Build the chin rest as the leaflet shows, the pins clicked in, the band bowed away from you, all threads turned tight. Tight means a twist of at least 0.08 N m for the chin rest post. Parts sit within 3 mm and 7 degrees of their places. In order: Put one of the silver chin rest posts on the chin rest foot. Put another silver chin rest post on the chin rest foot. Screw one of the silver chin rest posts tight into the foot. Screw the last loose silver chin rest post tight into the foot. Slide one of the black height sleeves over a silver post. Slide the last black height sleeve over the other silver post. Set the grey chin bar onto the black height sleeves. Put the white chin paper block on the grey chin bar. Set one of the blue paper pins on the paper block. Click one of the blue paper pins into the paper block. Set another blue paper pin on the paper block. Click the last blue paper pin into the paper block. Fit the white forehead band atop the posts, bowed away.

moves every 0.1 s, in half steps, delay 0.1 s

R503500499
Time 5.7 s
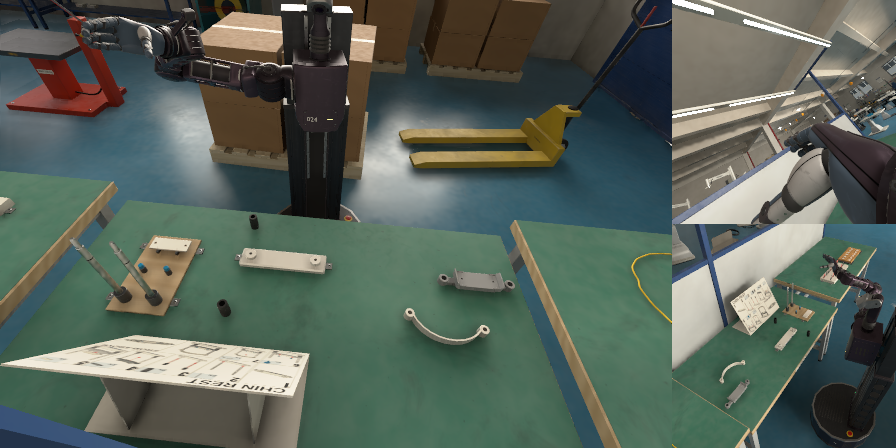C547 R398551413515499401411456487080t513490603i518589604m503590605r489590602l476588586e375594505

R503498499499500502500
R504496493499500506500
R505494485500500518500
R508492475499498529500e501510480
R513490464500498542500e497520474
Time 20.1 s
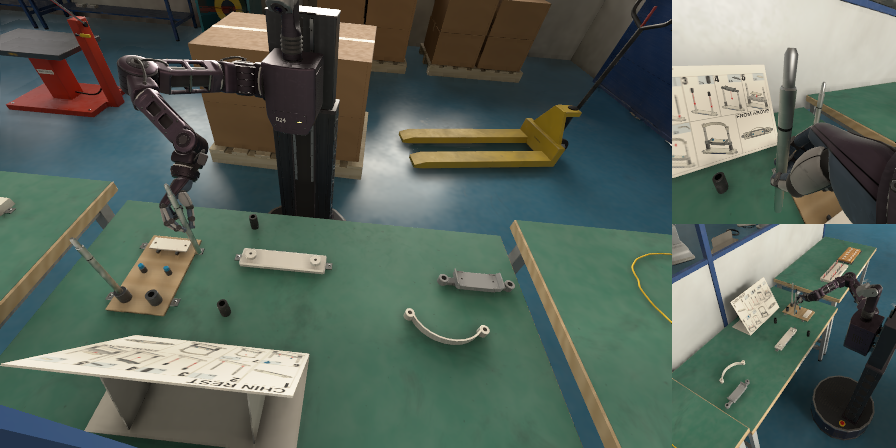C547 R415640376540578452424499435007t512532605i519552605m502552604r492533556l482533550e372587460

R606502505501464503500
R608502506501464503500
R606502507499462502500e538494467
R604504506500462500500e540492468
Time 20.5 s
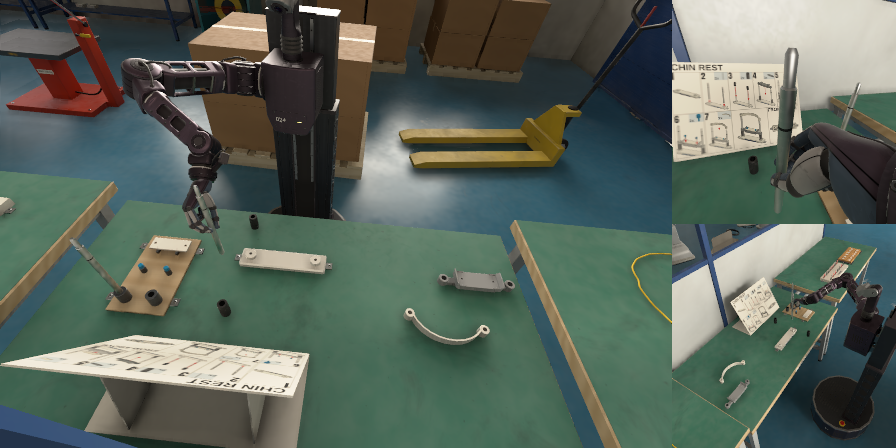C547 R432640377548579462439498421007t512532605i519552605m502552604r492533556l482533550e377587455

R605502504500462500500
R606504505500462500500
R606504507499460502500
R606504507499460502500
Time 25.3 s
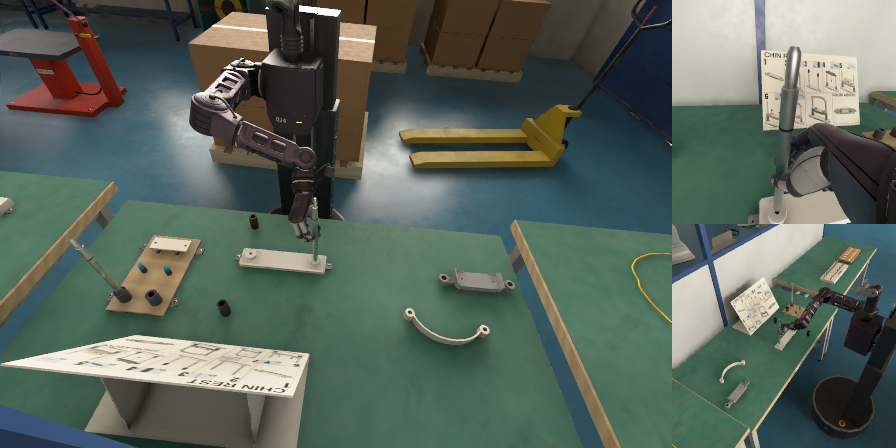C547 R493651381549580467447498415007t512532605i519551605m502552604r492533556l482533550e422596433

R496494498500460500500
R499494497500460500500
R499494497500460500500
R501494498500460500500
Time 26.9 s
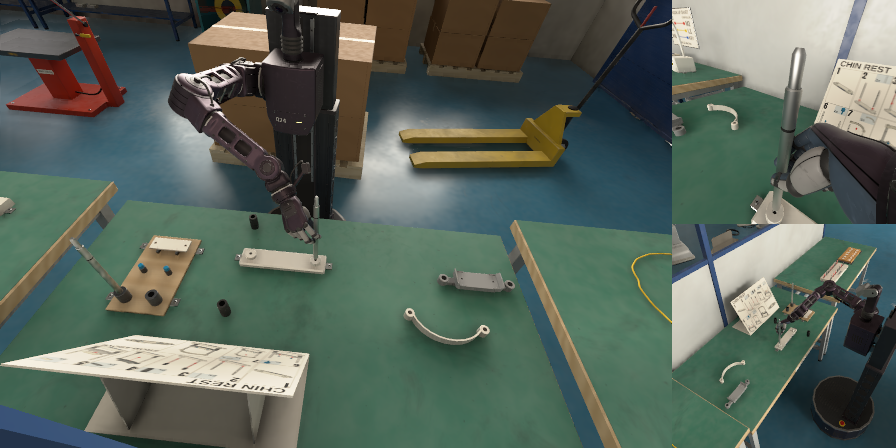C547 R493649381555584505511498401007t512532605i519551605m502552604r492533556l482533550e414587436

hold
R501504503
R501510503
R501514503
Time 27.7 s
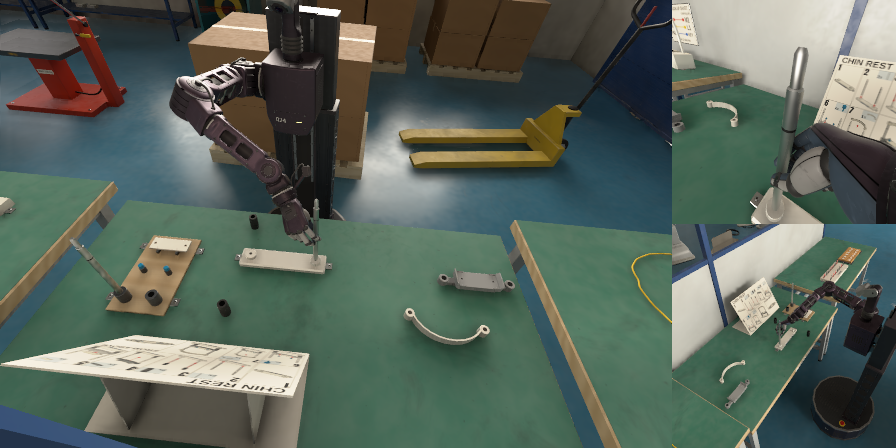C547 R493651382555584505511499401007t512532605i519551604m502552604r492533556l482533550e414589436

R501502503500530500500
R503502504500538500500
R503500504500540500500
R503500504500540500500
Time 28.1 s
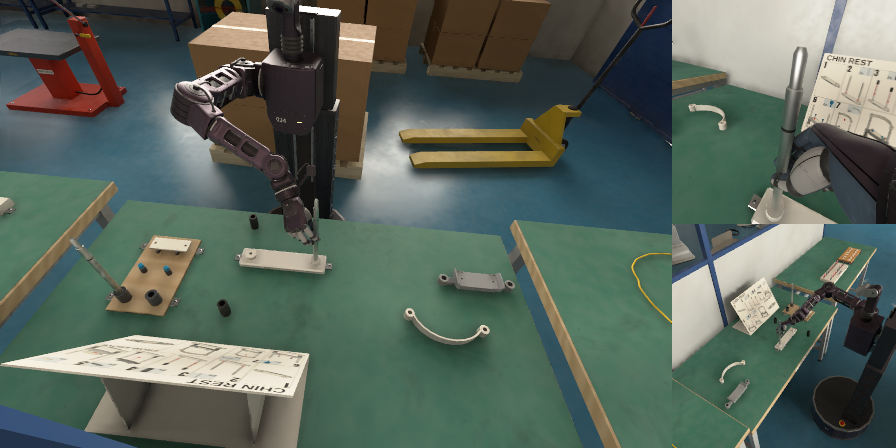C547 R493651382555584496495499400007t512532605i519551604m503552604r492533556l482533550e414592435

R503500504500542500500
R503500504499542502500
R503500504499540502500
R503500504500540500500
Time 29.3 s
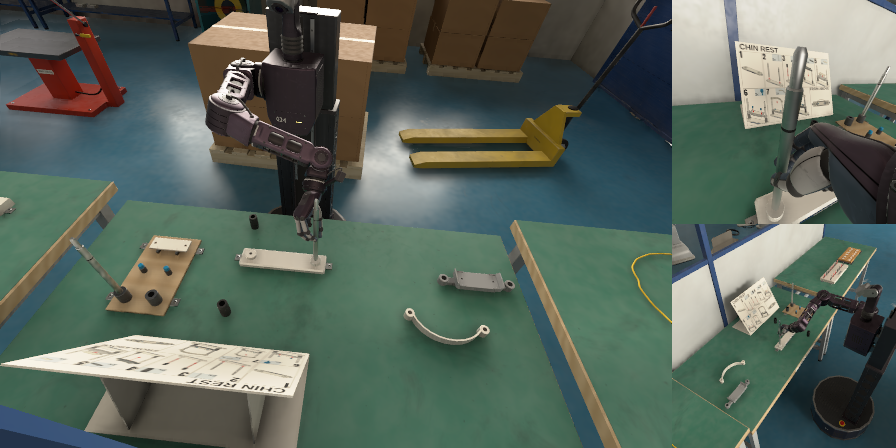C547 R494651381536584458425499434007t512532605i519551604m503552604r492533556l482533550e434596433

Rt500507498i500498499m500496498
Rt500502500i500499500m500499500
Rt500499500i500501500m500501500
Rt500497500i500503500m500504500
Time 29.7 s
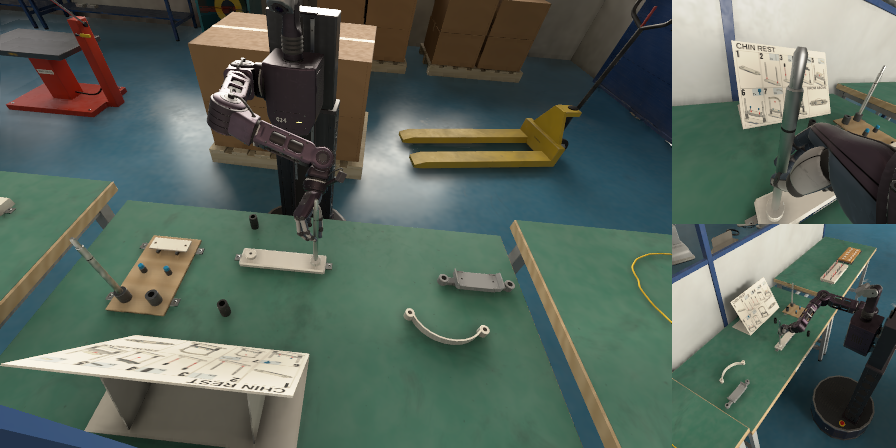C547 R494651381535584458425499434007t512531605i519551604m502552604r492533556l482533550e435596433

Rt500495499i500506500m500505500
Rt500487499i500510501m501510501
Rt500489499i501506500m502505501
Rt500493500i501502500m502501501
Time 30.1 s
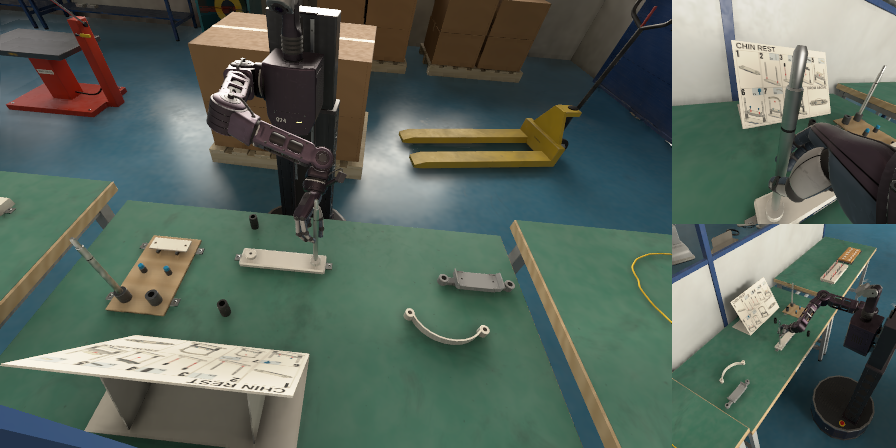C547 R494652381535584458425499434019t512526604i519557605m502558604r492533556l482533550e434596433

hold
Rm501499500
Rm501500500
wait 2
R489482519t501504499m500499500r500500499e494466504
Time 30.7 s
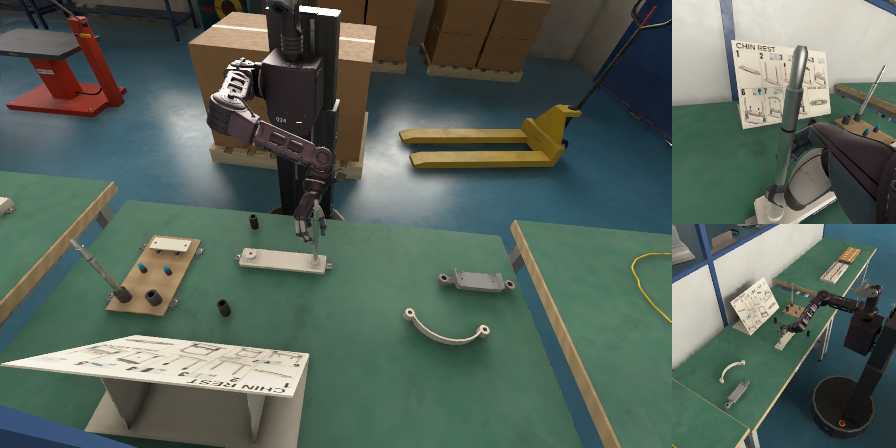C547 R494651381535584458425499434028t512518604i520560605m505559605r492533556l482533550e434596433

R473464532t501511498i499496500m500495499r500500498l501500498e476440508
R452452534499498497500t501504499i500499500m500498499r500500499l501500500
R437460525498496495500t501511497i499495499m500495498r500501498l500500498e427446513
R414476503495494487500t499495501i500501500m500503501r500500501l500500501e399468515
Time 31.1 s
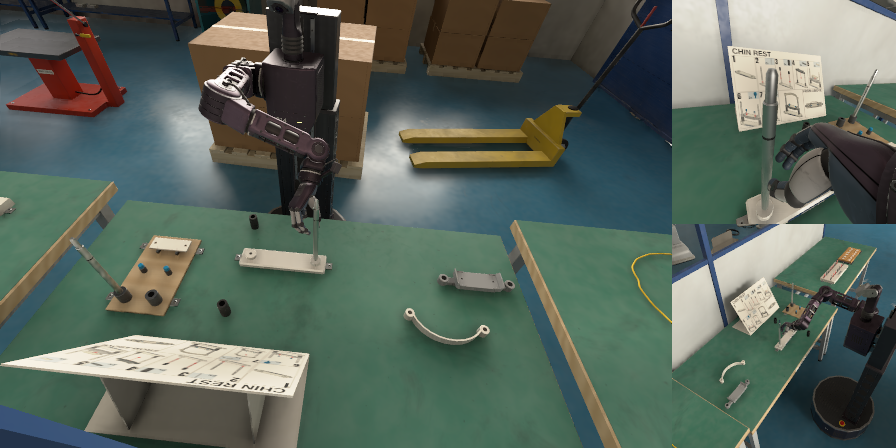C547 R489646386536583458425499434018t513525603i519557605m505556604r492533555l482533549e430588434

R397494483494492481500r500500501e377494520
R385506475494494479500t499492502i501503501e369510527
R383508476495498482500
R382506478495504487500
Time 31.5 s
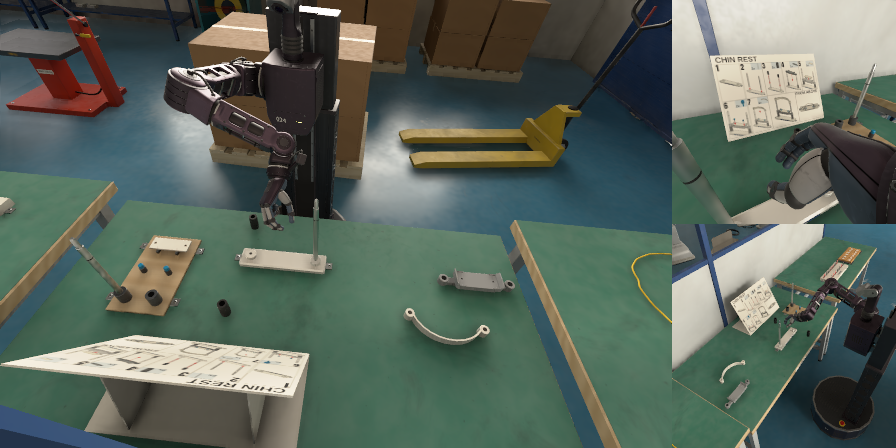C547 R471644384547577457428505431024t512522604i520558605m505558605r492534555l482533550e408584438

R384506483495510491500
R384506486496516494500
R386506487497520496500
R386504487499522497500e442504541
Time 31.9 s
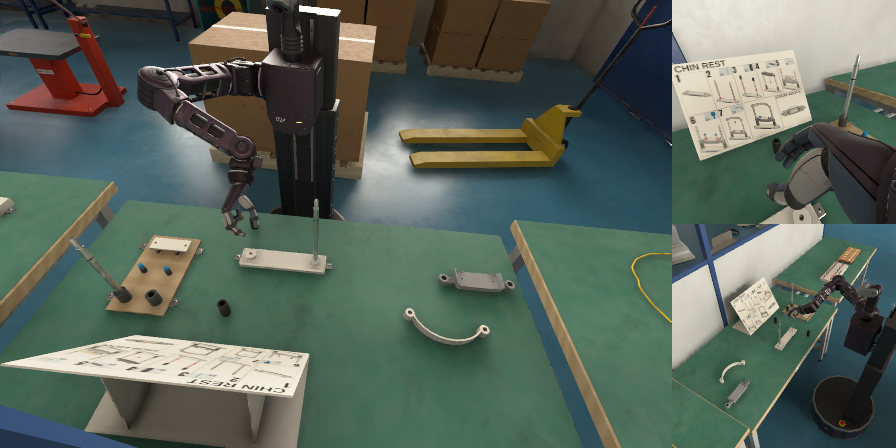C547 R447645380550572452425508434026t512520604i520559605m505559605r492534555l482533550e388588446

R386504487500522500500e449500540
R386502487501524503500e458502535
R387504485502524505500e461504534
R389504481502522505500e471504528
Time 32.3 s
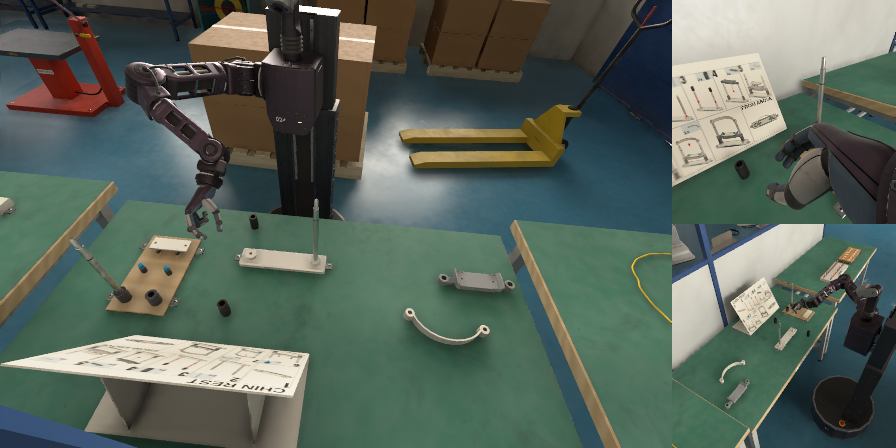C547 R424646377543572445416509446026t512520604i520559605m505559605r492534555l482533550e378589454

R389504477502520505500e474502525
R388502474501518507500
R389502472503514508500
R396502471503512508500
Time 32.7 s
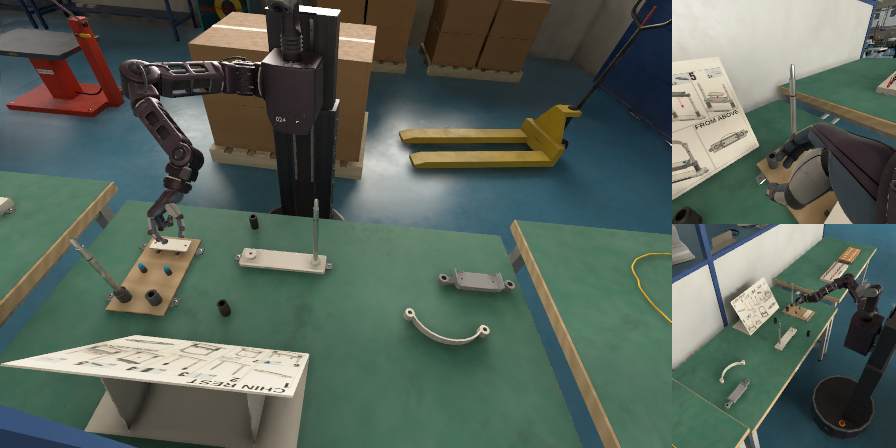C547 R402647372533574441409507458026t512520604i520559605m505559605r492534555l482533550e373589459

R401502470501508507500
R411502468499506506500
R419500469499502506500
R425500470499502506500
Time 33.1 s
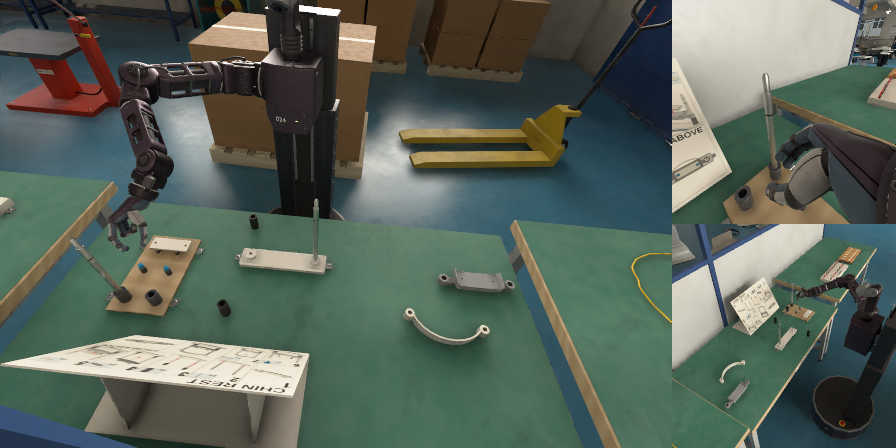C547 R381648366526576440407503464026t512520604i520559605m505559605r492534555l482533550e371592460

R433500474
R455500483
R481496493499500502500
hold
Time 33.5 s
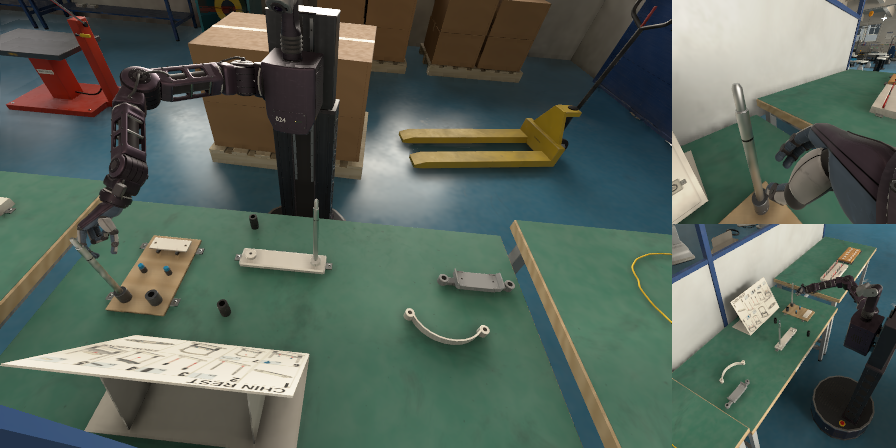C547 R368648360524576440407501464026t512520604i520559605m505559605r492534555l482533550e372594459

hold
hold
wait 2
R504500502
hold
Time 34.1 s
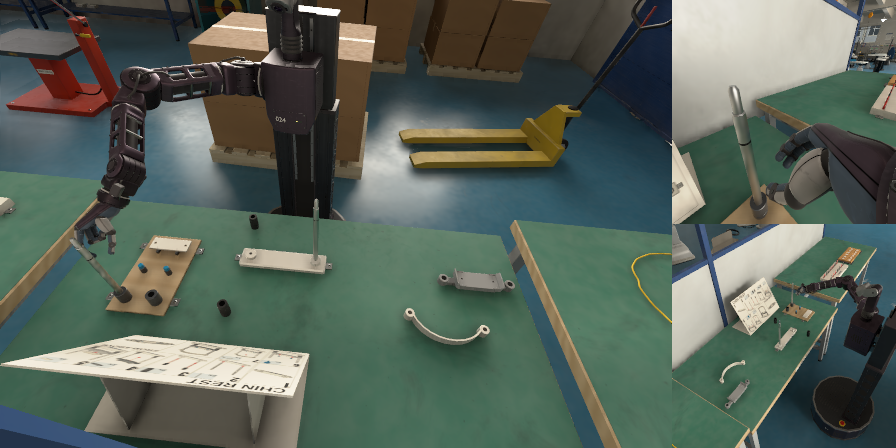C547 R368648360523576440407500464026t512520604i520559605m505559605r492534555l482533550e372594459

hold
R504498502
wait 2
R508510484
R513522469
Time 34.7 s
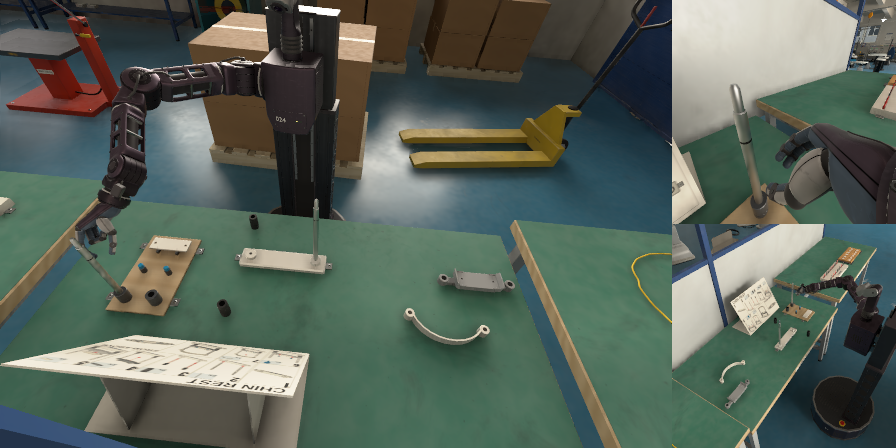C547 R368648360523576440407500464026t512520604i520559605m505559605r492534555l482533550e372594459

R518530460
R518526464
R514522471
R511516478
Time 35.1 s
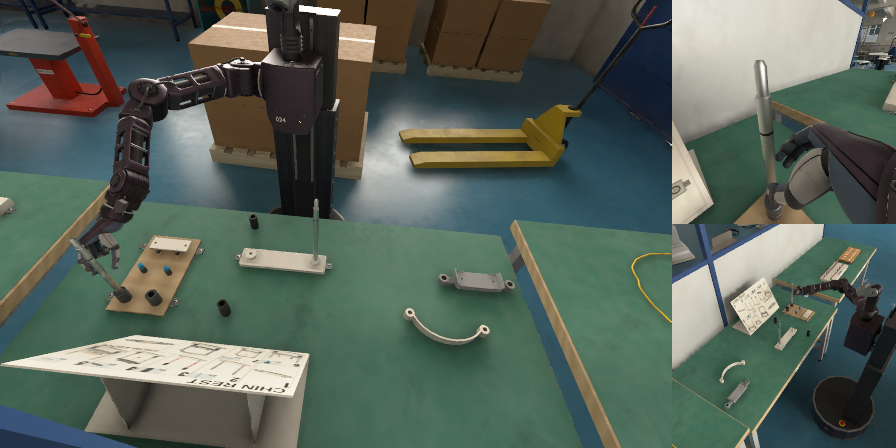C547 R371654353523577440407500464026t512520604i520559605m505559605r492534555l482533550e378598452

R508510488
hold
hold
hold
hold
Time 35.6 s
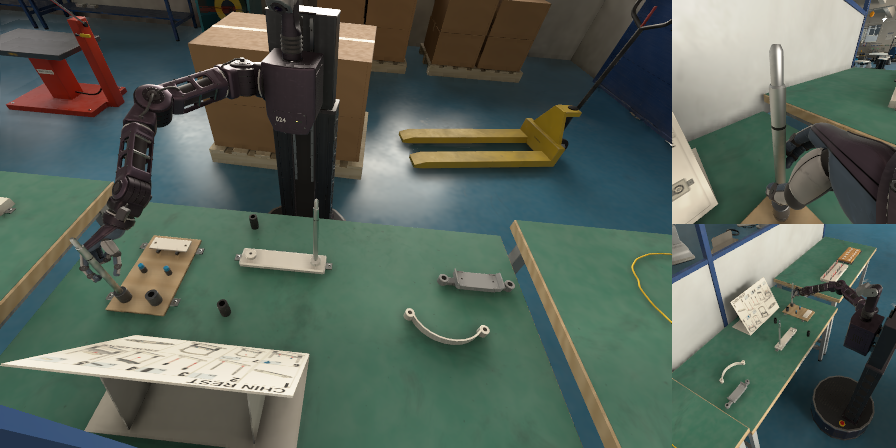C547 R372656350523576440407500464026t512520604i520559605m505559605r492534555l482533550e381601449

hold
R499496502
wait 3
Rt501505500i498498500m499497500
Rt500505501i499496500m499495499
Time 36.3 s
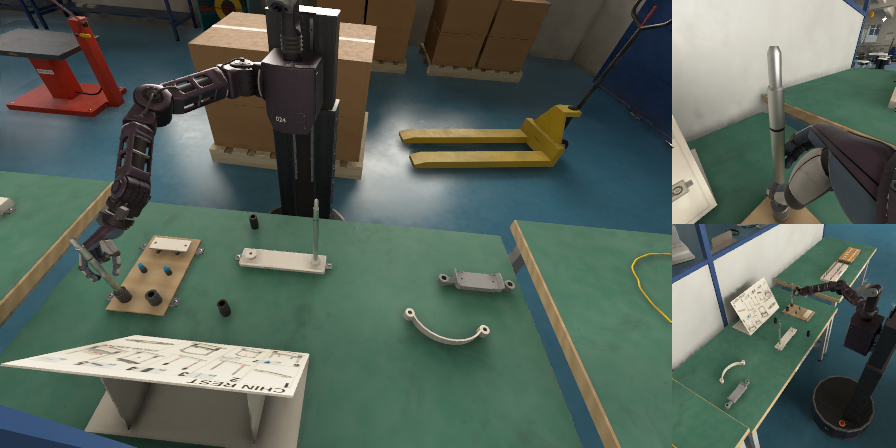C547 R371655350523576440407500464026t512520604i520559605m505559605r492534555l482533550e381601449

Rt500505500
Rt500506500i500496499m499495498
Rt501508499i499495499m499495498
Rt501507499
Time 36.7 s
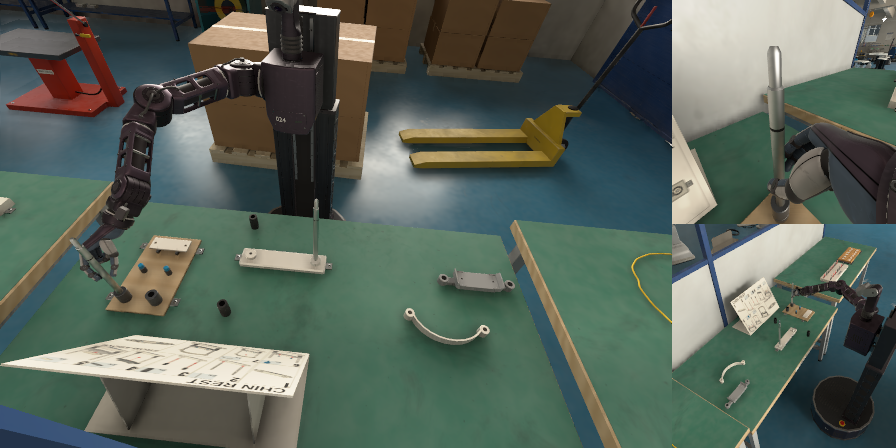C547 R371655350523576440407500464015t513526605i519555605m504554604r492534555l482533550e381601449

Rt501508498i499496499m500496499
Rt501509498i500496499
Rt501510498i500496499
Rt500510497
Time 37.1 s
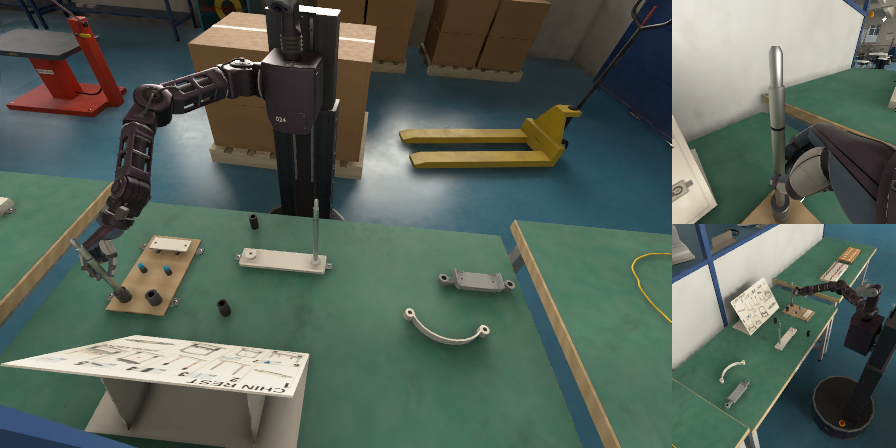C547 R371655350523576440407500464008t513530605i518552605m503551603r492534555l482533550e381601449

R502500501502500501500t500510497
Rt499511497
Rm500496499
hold
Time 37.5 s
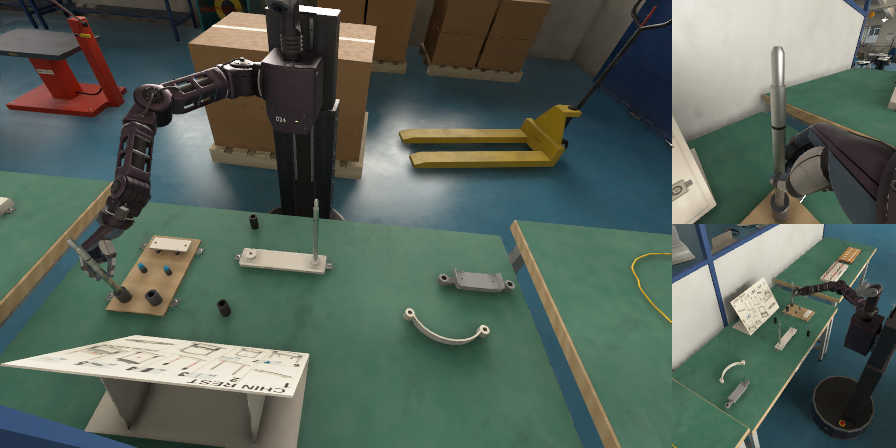C547 R371655350523577440407500464008t513531605i519553605m503551604r492534555l482533550e381601449

R502494501
R502484501
R502468501
R504454502
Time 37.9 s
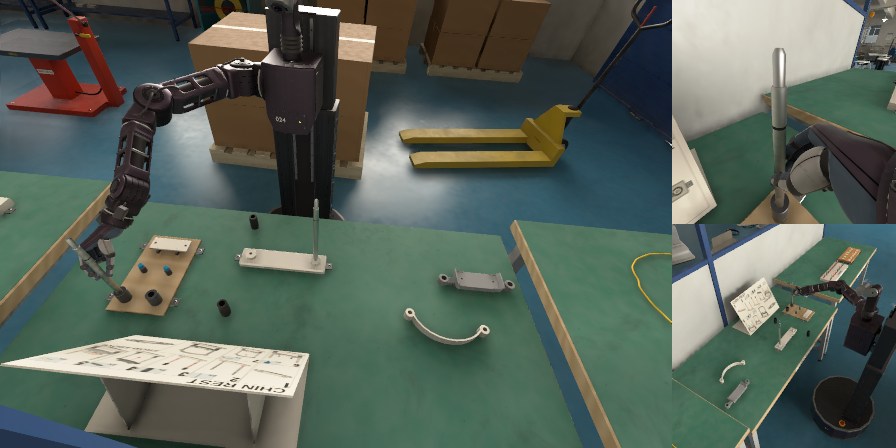C547 R371654350523577441407500464008t512532605i519553605m503552604r492534555l482533550e381600449

R504444502
R504444502
R502454501
hold
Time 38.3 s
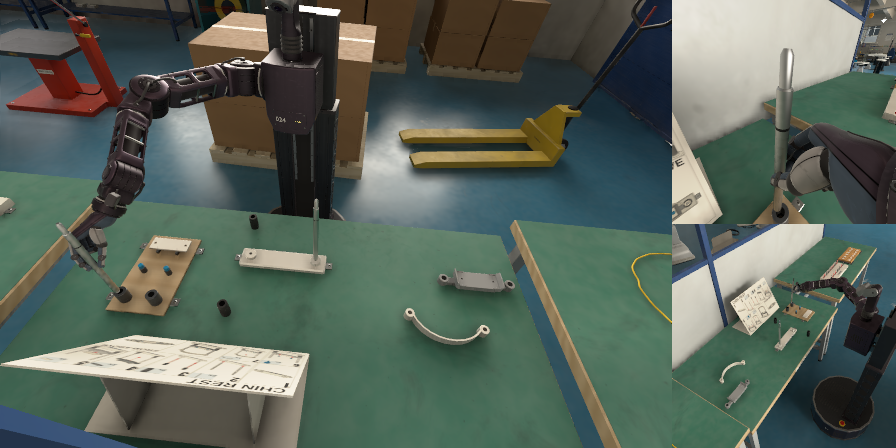C547 R372644350523577440407500464008t512532605i519553605m503552604r492534555l482533550e380595451

hold
hold
R540496519498488499500
R575496537498476499500
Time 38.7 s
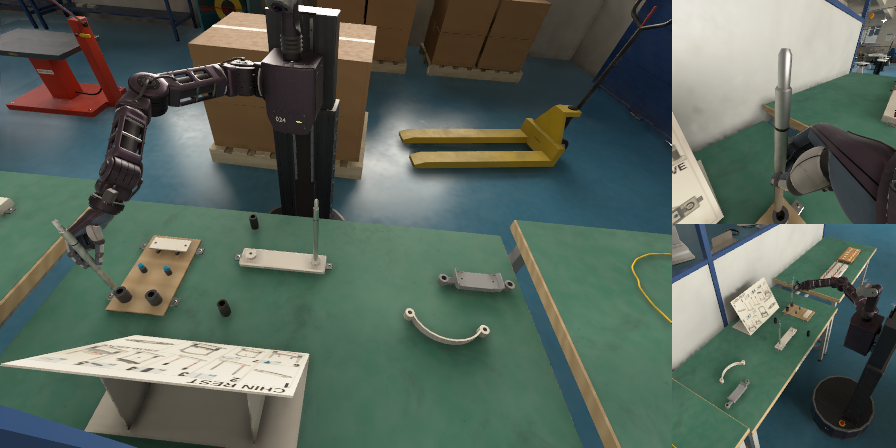C547 R372643350523577441407500464008t512532605i519553605m503552604r492534555l482533550e380594451

R597494547500468500500
R600498546500466500500e479480525
R601498545500466500500
R600500546503464499500
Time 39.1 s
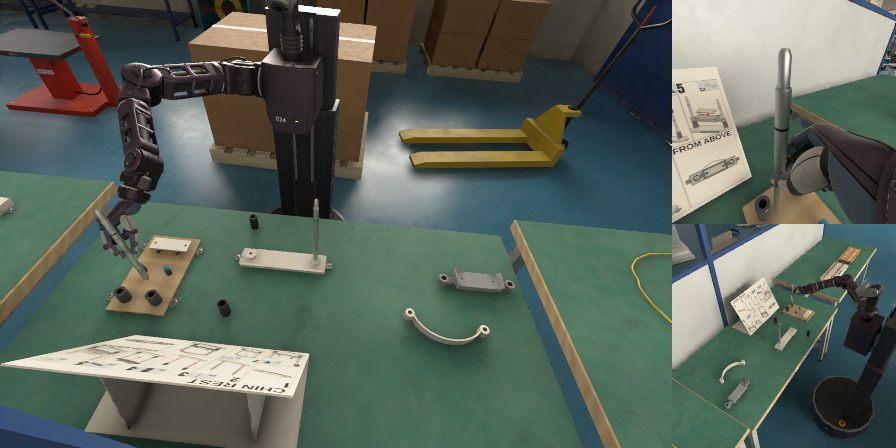C547 R390642359535577446416500446008t512532605i519553605m503552604r492534555l482533550e375590456

R600498546503462499500
R601498545504458500500
R599500544504456502500
R601500545504454502500e504484500
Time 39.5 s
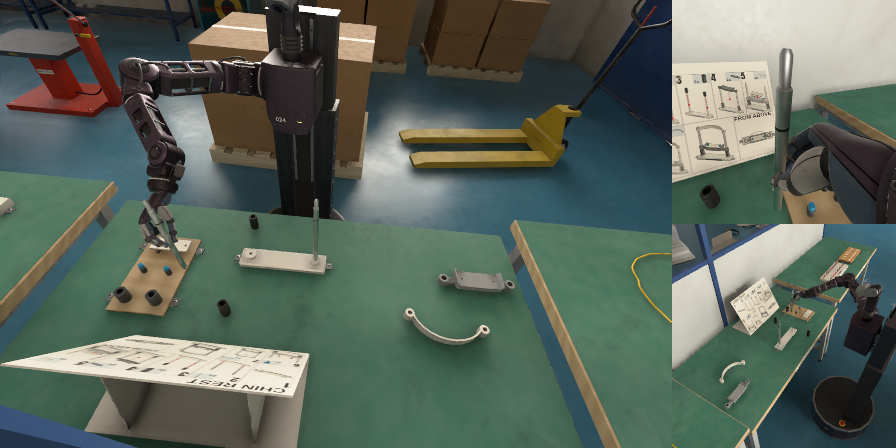C547 R409642368547578458433501426008t512532605i519553605m503552604r492534555l482533550e373588459

R598502546504454502500e508482497
R600500546503452504500e512480495
R598500546500454504500e513486491
R594500544498456504500e518488486
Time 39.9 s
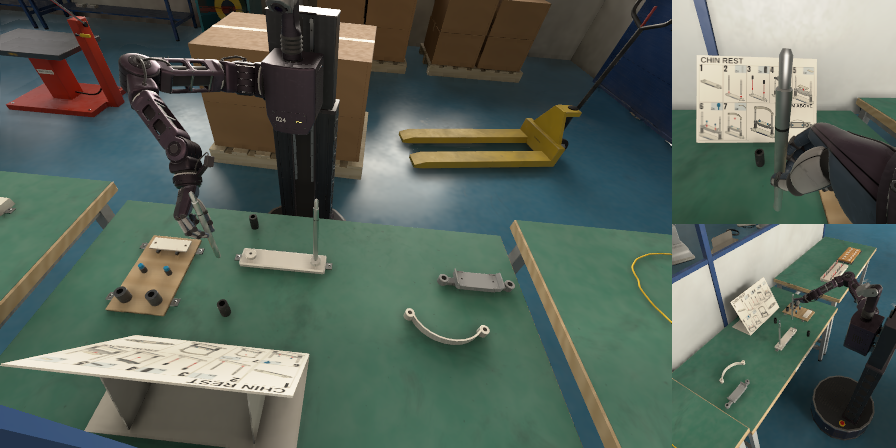C547 R429643377556579476459502409008t512532605i519553605m503552604r492534555l482533550e374585459

R584502541496462503500
R567508535497470501500
R544522524497480501500
R522532513498490499500
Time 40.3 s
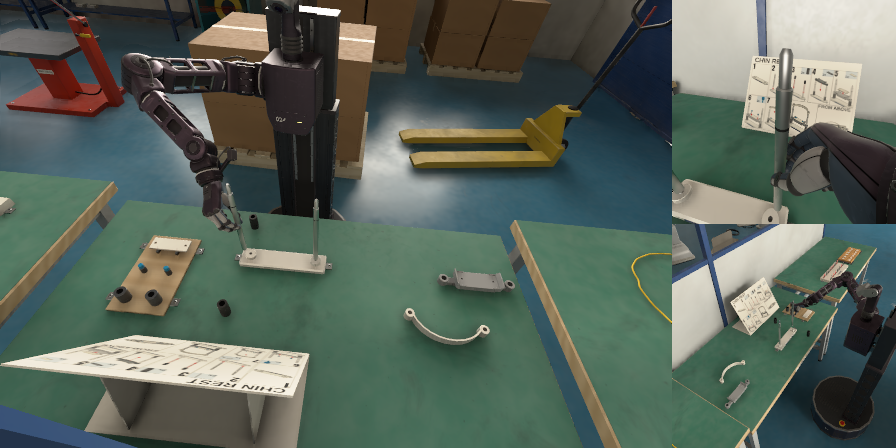C547 R444644385559580488481499402008t512532605i519553605m503552604r492534555l482533550e377584456

R508526506
hold
hold
R502498501
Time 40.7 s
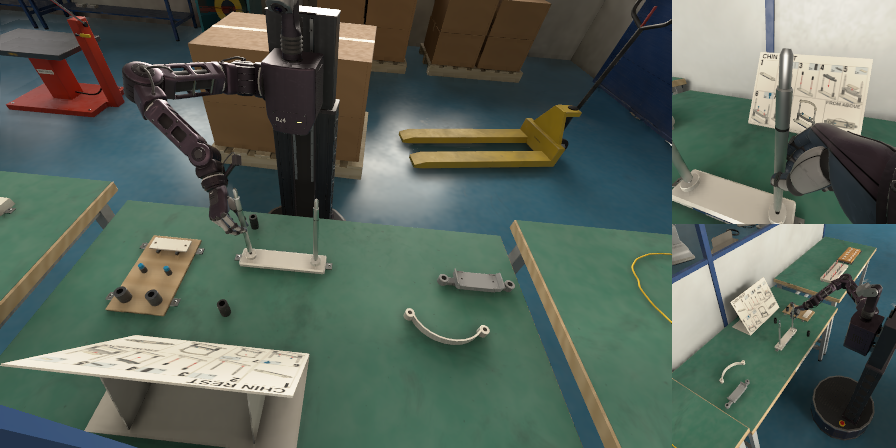C547 R445649386559580489484499401008t512532605i519553605m503552604r492534555l482533550e377589455

hold
R502502501
R501506503
R501510503
R501512503
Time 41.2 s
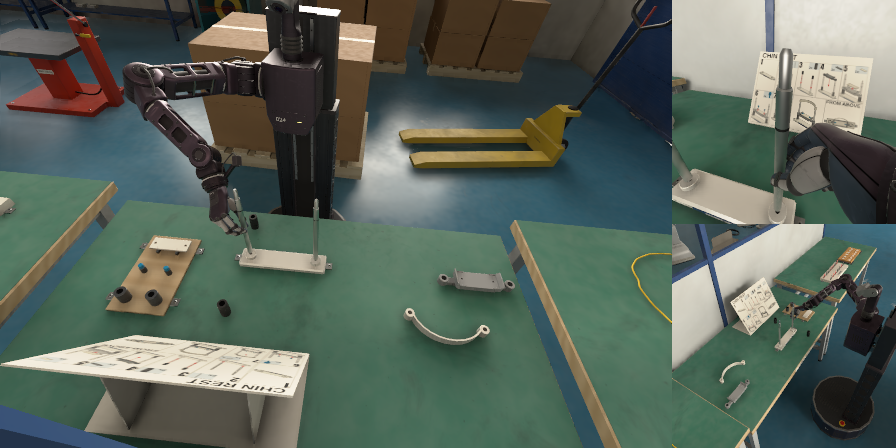C547 R445649386559580489484499401008t512532605i519553605m503552604r492534555l482533550e377590455

R502510501
hold
R501502503499508502500
R503502504500524500500
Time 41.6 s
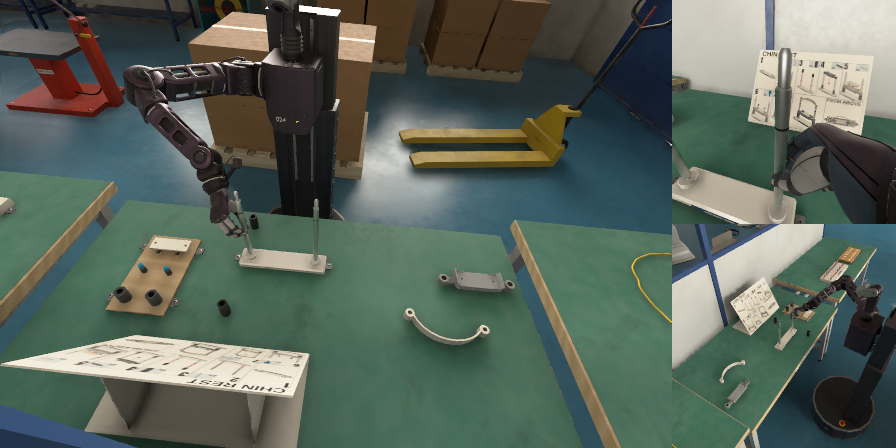C547 R445651386559580489484499401008t512532605i519553605m503552604r492534555l482533550e376591455

R503500504500536500500
R505500504500542500500e511518487
R505500504500544500500
R505500504500544500500
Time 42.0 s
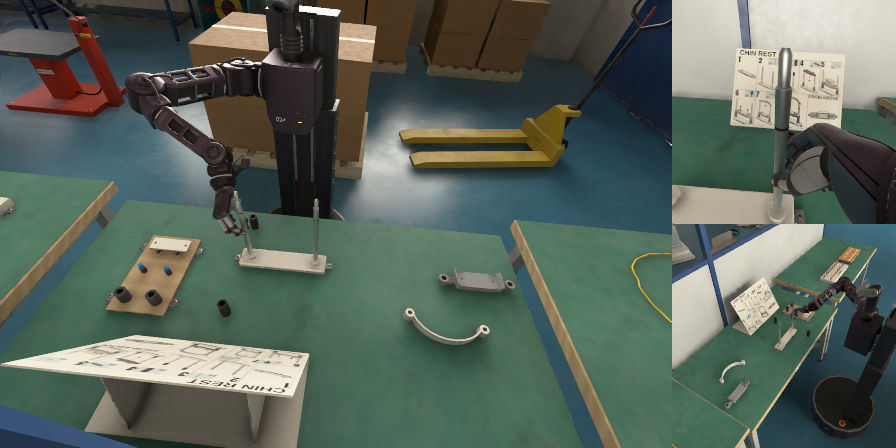C547 R446651386555580475461498408007t512532605i519553605m503552604r492534555l482533550e377595454

R505500504500542500500
R505500503500542500500
R507500504500544500500e539494470
R507500504500544500500e552478466
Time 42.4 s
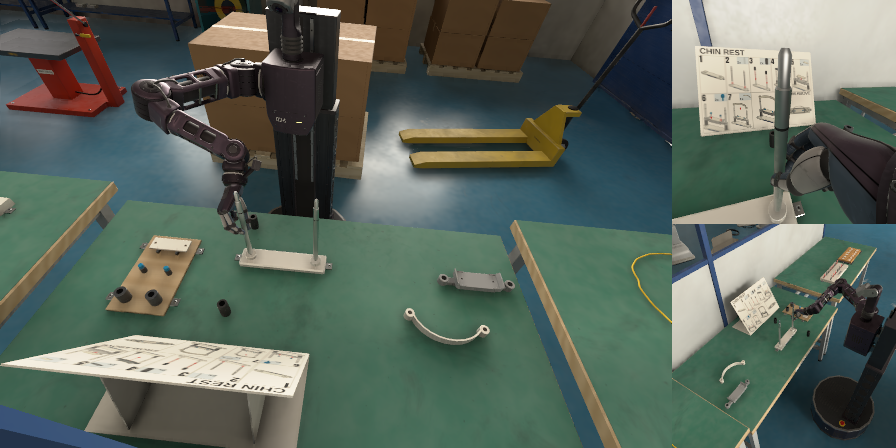C547 R446651386546580461436499423007t512532605i519553605m503552604r492534555l482533550e382597449

R507500504502542501500e561462465
R507500504502542501500e569456467
R505500503499534502500e559466475
hold
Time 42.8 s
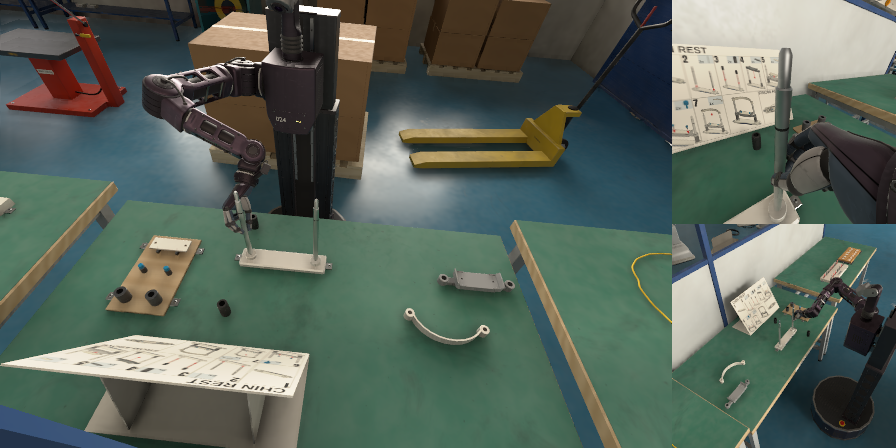C547 R446651386533580450417499444007t512532605i519553605m503552604r492534555l482533550e393591443

R502500501500506500500
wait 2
Rt500505498i499496499m500496499
Rt500502500i500499500m500499500
Rt500499500i500501500m500501500
Rt500497500i500503500m500504500
Rt500495500i500505500m500506500
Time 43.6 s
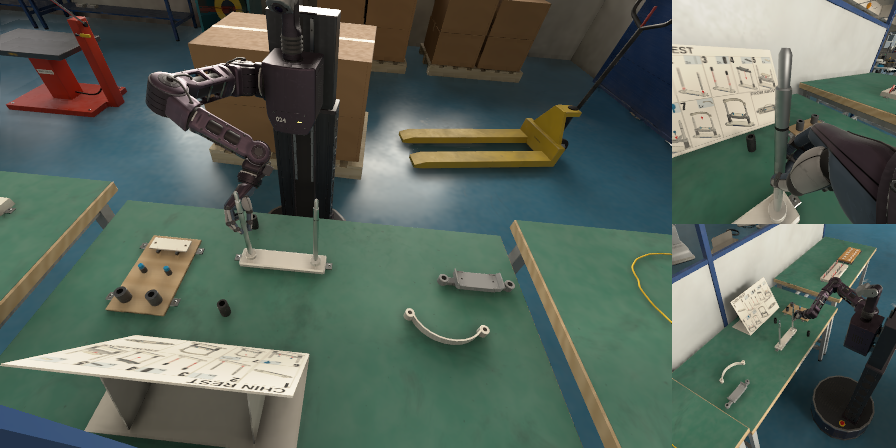C547 R446651386530580448414499449009t512531605i519554605m503552605r492534555l482533550e397589441

Rt501486499i500510500m501510500
Rt501489499i501506500m501505500
Ri501501500m502501501
Rt500498500
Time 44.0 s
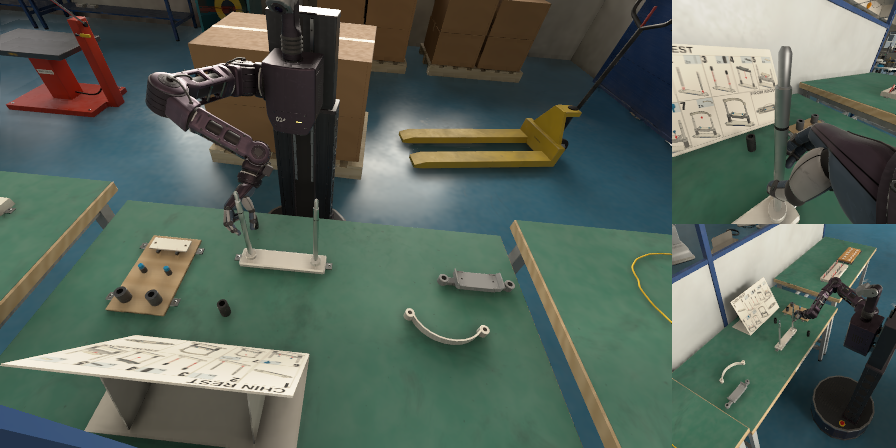C547 R446651386530580448414499449028t512521605i519562605m504561605r492534555l482533550e397589441

hold
Ri500499500
hold
hold
R493484519t500501500i500499500m500499500e497466510
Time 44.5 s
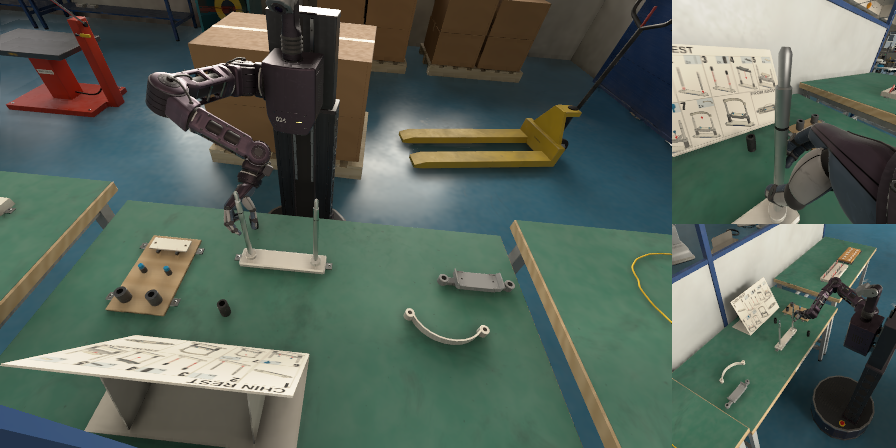C547 R446651386530580448414499449028t512519605i520560605m505559606r492534555l482533550e397589441

R482468536e497434521
R476456549t500501500i500499500e494416530
R478460545e496422531
R486474529e500448522
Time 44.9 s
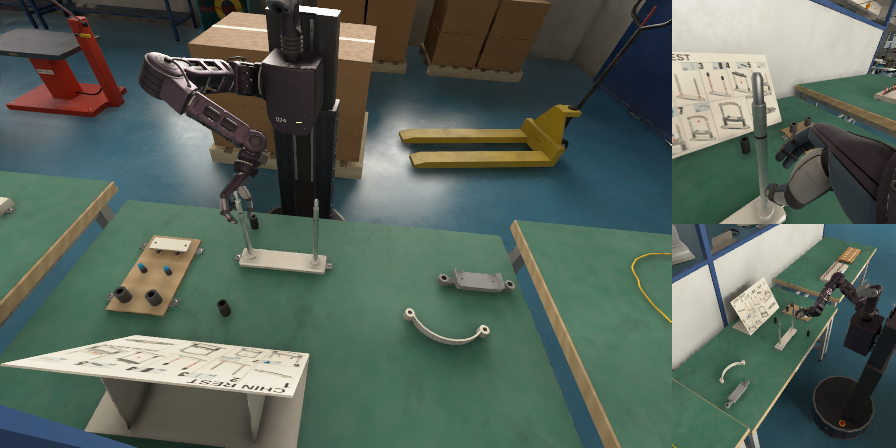C547 R443645392530580447414498449026t512519605i520559605m505559606r492534555l482533550e396579444

R494488513
hold
hold
hold
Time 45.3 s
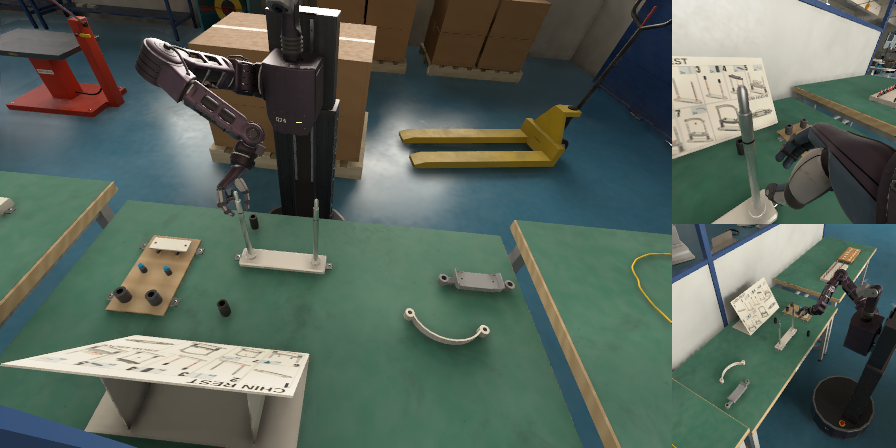C547 R441643395530580448414499449026t512520605i520559605m505559606r492534555l482533550e396573447

hold
hold
R504502500
hold
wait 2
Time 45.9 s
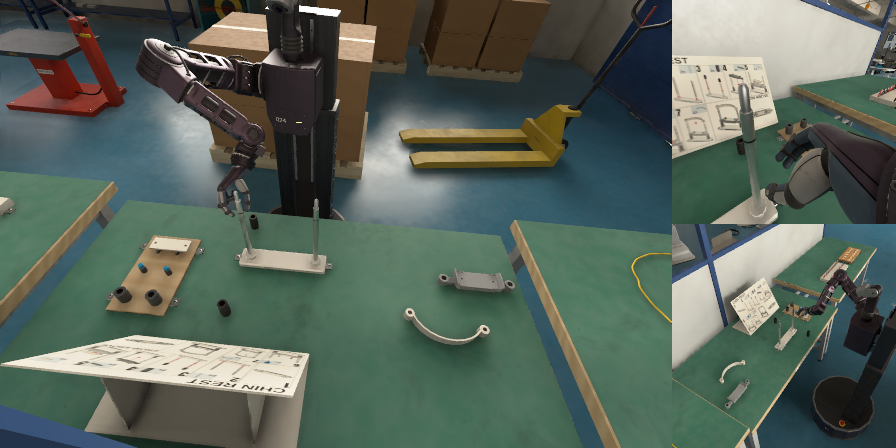C547 R441643395530580448414499449026t512520605i520559605m505559606r492534555l482533550e396573447

hold
R502494501
R502488501e500488500
R502478501e500478500
R504470502e501468498
R504462502e501462498
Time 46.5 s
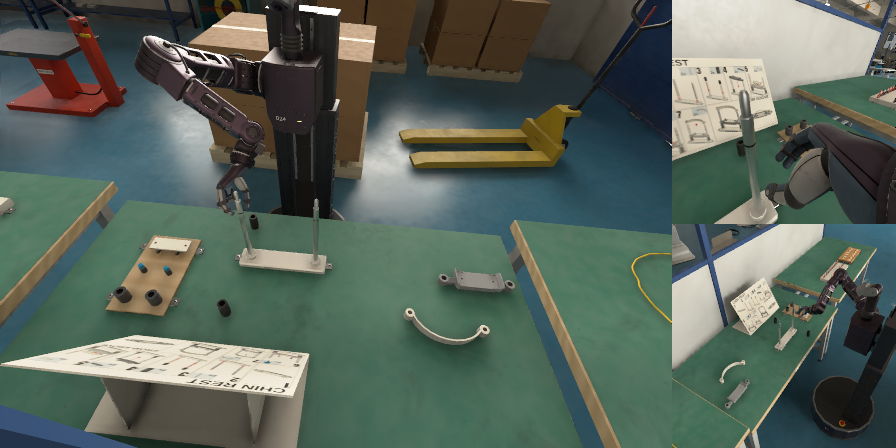C547 R441641395530580448414499449026t512520605i520559605m505559606r492534555l482533550e396571447

R504456502e500456500
R502448501e498452504
R502446501e497452505
R502450501e498454504
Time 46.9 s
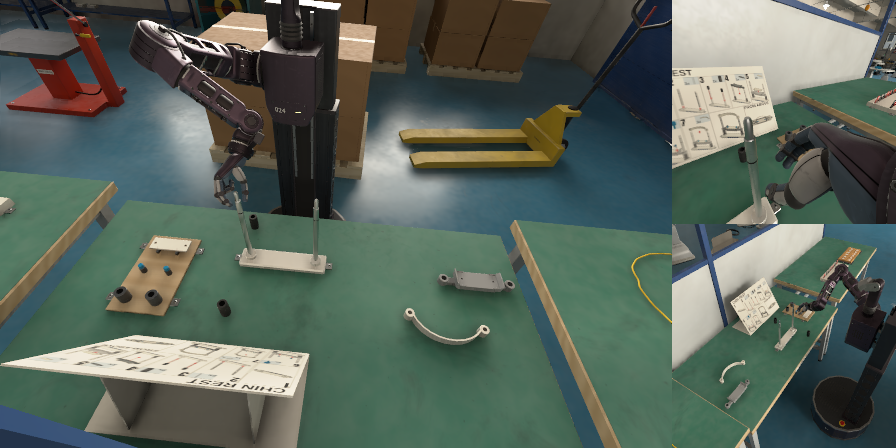C547 R441633395530580448414499449026t512520605i520559605m505559606r492534555l482533550e396563447

R504456502e499456502
R504460502e500460500
R502460501e498460499
R502458501e498458499
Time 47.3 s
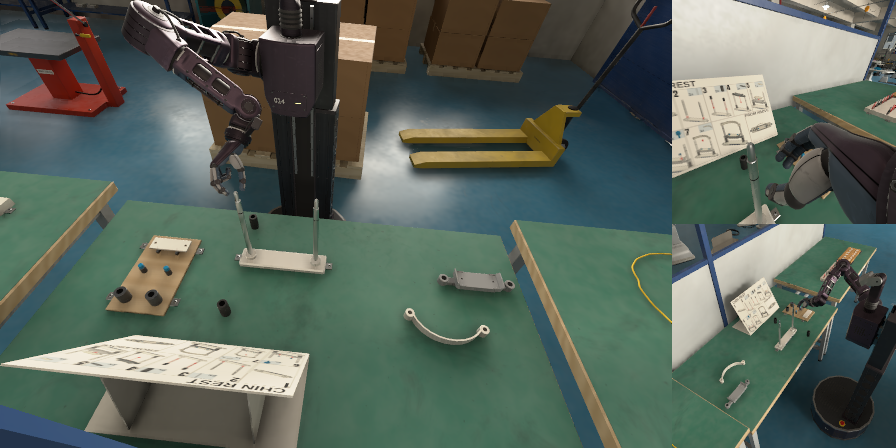C547 R441624395530580448414499449026t512520605i520559605m505559606r492534555l482533550e396554448

R502458501e501458498
R504454502e500456500
R504456502e500456500
R502454501e500456500
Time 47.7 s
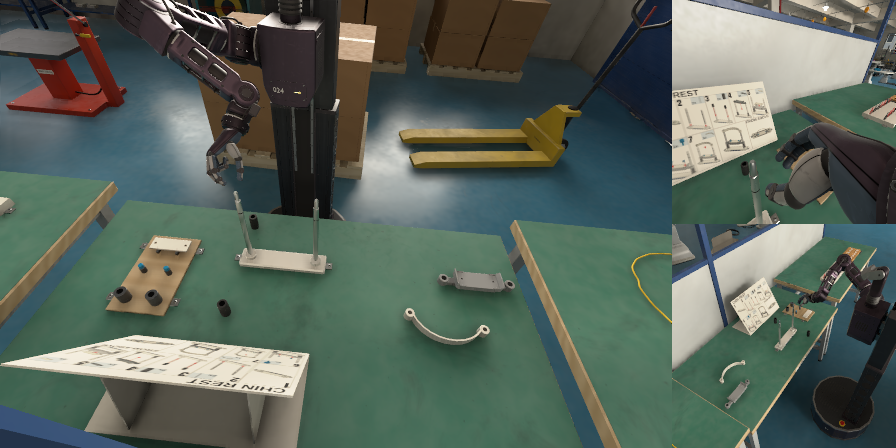C547 R441616395530580448414499449026t512520605i520559605m505559606r492534555l482533550e396546448

R502454501e500454500
R502452501e500454500
R504454502e500454500
R504456502e500456500
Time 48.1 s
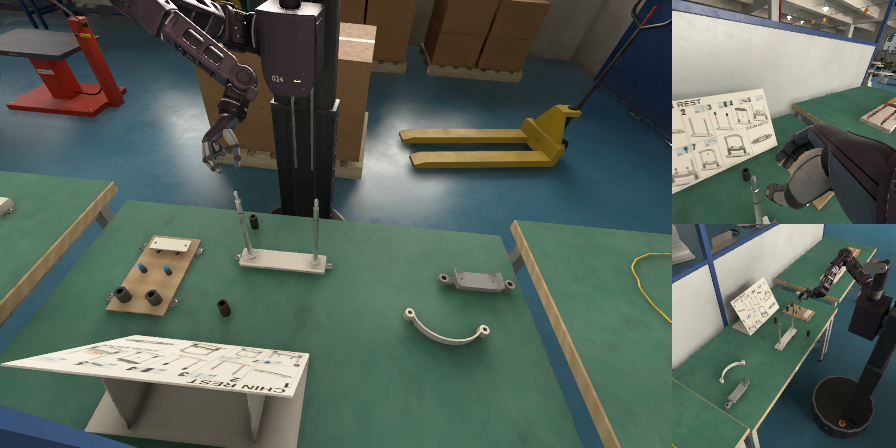C547 R441606395530580448414499449026t512520605i520559605m505559606r492534555l482533550e396537448

R504456502e500458500
R502456501e500458500
R502458501e500458500
R502458501e500458500
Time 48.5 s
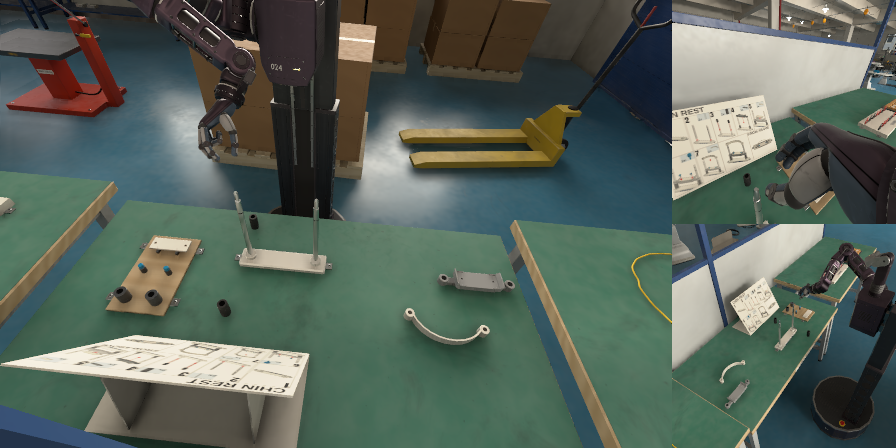C547 R441598395530580448414499449026t512520605i520559605m505559606r492534555l482533550e396528448

R504458502e500458500
R504458502e500458500
R504458502e500458500
R504460502e500460500
